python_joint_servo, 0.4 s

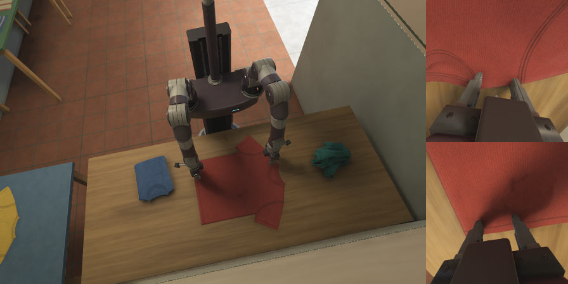R joints 5 37 29 103 0 11 -95, 400 -219 817, 0 0 -100, 100 -1 0, 60. L joints 4 34 34 98 0 14 -94, 409 211 822, 0 0 -100, -100 0 0, 59. Torso joints 718. Base. Camera 845 -120 2073, -44 2 -90, 20 98 -7
right.servo_j([0.090, 0.646, 0.511, 1.793, 0.005, 0.194, -1.657])
right.gripper.move(0.060)
left.servo_j([0.065, 0.591, 0.596, 1.710, 0.002, 0.241, -1.639])
left.gripper.move(0.059)
torso.move(0.718)
base.move(0.000, 0.000, 0.000)

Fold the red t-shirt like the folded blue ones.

right.servo_j([0.092, 0.655, 0.513, 1.787, 0.005, 0.190, -1.660])
left.servo_j([0.063, 0.599, 0.598, 1.705, 0.002, 0.237, -1.637])
